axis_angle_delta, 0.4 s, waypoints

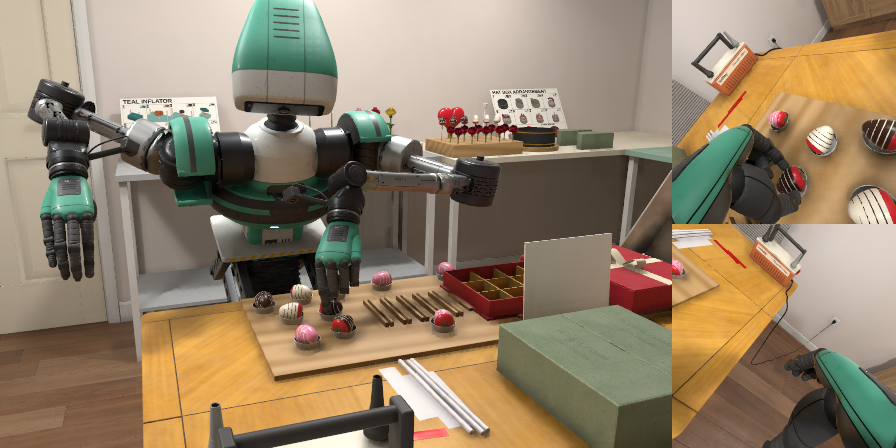R 427 -415 134, 0 0 -100, 100 0 0, 96, tips 15 -12 123, 21 106 124, 4 106 125, -13 107 122, -28 104 102. L 519 -28 40, 0 0 -100, -86 50 0, 15, tips 15 -26 125, 15 -68 126, 7 -43 74, -10 -41 66, -22 -39 60. Base. Camera 1442 -349 435, -91 33 -25, 34 94 -1

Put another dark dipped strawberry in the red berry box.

left position: 0.0 0.0 0.9; gripper: 0.0; thumb: 0.1 -0.8 -0.2; index: 0.1 0.9 -0.2; middle: 0.0 0.0 -0.4; ring: 0.0 0.0 -0.4; little: 0.1 0.0 -0.3
base: 0.0 0.0 0.0
